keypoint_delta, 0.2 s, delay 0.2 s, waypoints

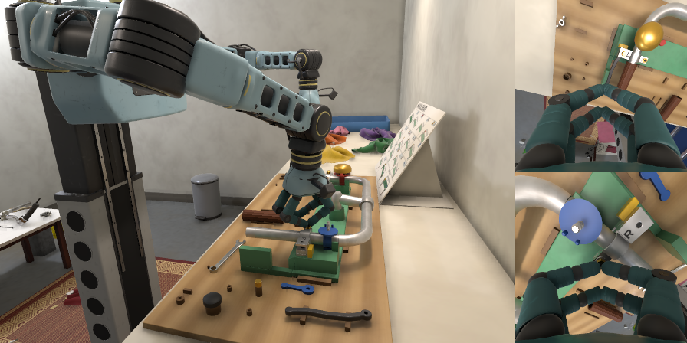R 78 290 615, -5 99 11, -93 0 -38, 0, tips 19 -8 109, 19 8 110, -19 6 108, -19 -5 108. L 158 159 1043, 0 100 0, -5 0 -100, 0, tips 19 7 128, 19 -2 126, -19 -4 127, -19 6 127. Base. Camera 364, -2 26 96, 100 6 0

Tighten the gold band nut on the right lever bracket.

R504501500522499487512499516t500506496i500491494m500494495r500506495 L500500500500500496500500505t500504502i500493503m500495502r500505502 B500500500
